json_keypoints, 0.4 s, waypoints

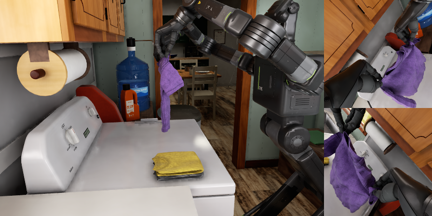R 532 -152 1260, 13 2 -99, 92 37 13, 0, tips 16 39 124, 22 53 126, 3 49 124, -12 47 121, -27 49 110. L 531 59 1305, 14 -1 -99, -85 51 -12, 0, tips 14 -41 125, 21 -52 126, 2 -49 126, -12 -47 122, -28 -49 109. Base. Camera 593 1048 1353, -4 -96 -26, -100 5 -2
{"right": {"points": [516.7, -154.7, 1378.6, 522.9, -156.1, 1258.3, 541.3, -148.7, 1260.9], "thumb": [15.9, 39.3, 124.3], "index": [22.4, 52.5, 126.3], "middle": [3.2, 49.4, 124.4], "ring": [-12.3, 46.8, 121.3], "little": [-27.3, 48.6, 109.5]}, "left": {"points": [513.9, 60.0, 1424.0, 522.1, 64.3, 1303.9, 539.1, 54.1, 1306.4], "thumb": [14.4, -41.3, 124.7], "index": [21.4, -51.8, 126.0], "middle": [1.8, -48.6, 125.6], "ring": [-12.4, -47.1, 121.9], "little": [-27.7, -49.1, 109.4]}, "base": [0.0, 0.0, 0.000]}

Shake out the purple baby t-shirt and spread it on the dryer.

{"right": {"points": [543.8, -154.3, 1363.1, 556.2, -157.4, 1243.4, 574.6, -149.1, 1246.8], "thumb": [20.3, 74.7, 105.3], "index": [18.6, 30.3, 115.9], "middle": [4.7, 40.8, 119.6], "ring": [-12.3, 46.7, 121.2], "little": [-27.2, 48.6, 109.5]}, "left": {"points": [539.4, 57.3, 1416.0, 557.1, 64.3, 1297.1, 571.4, 50.7, 1300.1], "thumb": [19.7, -78.3, 104.5], "index": [18.8, -29.2, 114.9], "middle": [5.0, -37.8, 119.4], "ring": [-12.4, -47.2, 122.0], "little": [-27.7, -49.0, 109.4]}, "base": [0.0, 0.1, 0.000]}
